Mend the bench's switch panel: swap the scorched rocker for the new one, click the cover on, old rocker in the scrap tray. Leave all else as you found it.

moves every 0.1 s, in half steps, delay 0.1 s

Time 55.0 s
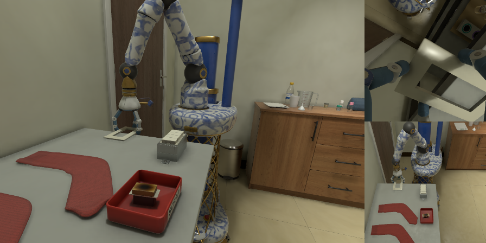C515 R444562447500600500475500403082t500468645i551526647m449526647e481427453

R499440498
R503420495
R522418483m525492498
R544430466
R564458448
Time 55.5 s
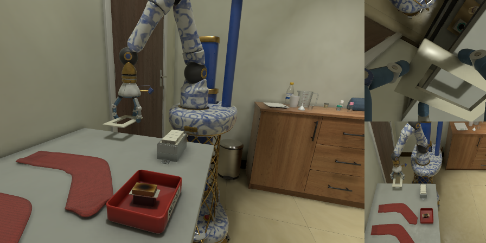C515 R446546446500600500475500403082t500468645i551527647m449526647e495420459

R580484437
R587498433
R589500433
R587500433t500508498i475492498
R588500431
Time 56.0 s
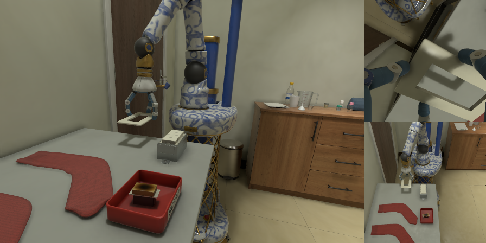C515 R466541430499600501474501403082t500468645i551527647m449526647e506417464

R589500433499498496500
R589500433
R585500434
R580502437
R561512453
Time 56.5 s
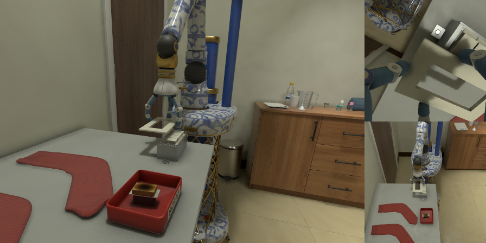C515 R487541414500600501475501403082t500468645i551527647m449526647e512417460

R539520470
R516516485
hold
R500500500
Ri474493498m525493498
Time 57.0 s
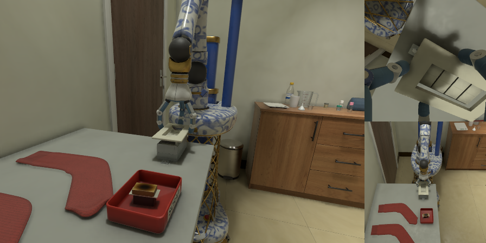C515 R498544405501600501475501403082t500468645i551527647m449526647e513419453

hold
R500506500
R498512501498500501500m526492497
R498514501
R500514500m526493497
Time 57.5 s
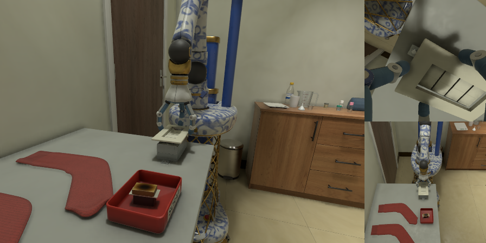C515 R498546405501600500475500403082t500468645i551527647m449527647e513419453

R500514500498500501500
R500514500
hold
R500502500
Rt500507498
